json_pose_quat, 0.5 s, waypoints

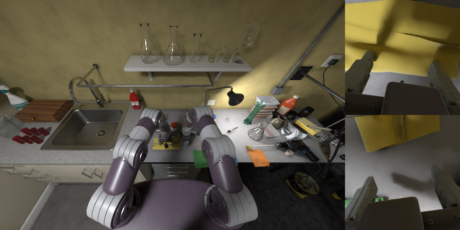R 495 -105 850, -4 0 -100, 100 1 -3, 91. L 475 49 840, 1 0 -100, -8 -100 0, 92. Base. Head 0 48. Camera 23 0 1698, 67 0 -75, 0 -100 0
{"right": {"position": [0.495, -0.105, 0.850], "rotation": [0.014, -0.704, -0.710, 0.011], "gripper": 0.091}, "left": {"position": [0.475, 0.049, 0.840], "rotation": [0.000, 0.999, -0.039, 0.004], "gripper": 0.092}, "base": [0.000, 0.000, 0.000], "head": [-0.002, 0.838]}

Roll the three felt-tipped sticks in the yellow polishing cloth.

{"right": {"rotation": [0.009, -0.704, -0.710, 0.007]}, "left": {"position": [0.466, 0.049, 0.831], "rotation": [0.001, 0.999, -0.039, 0.004]}}
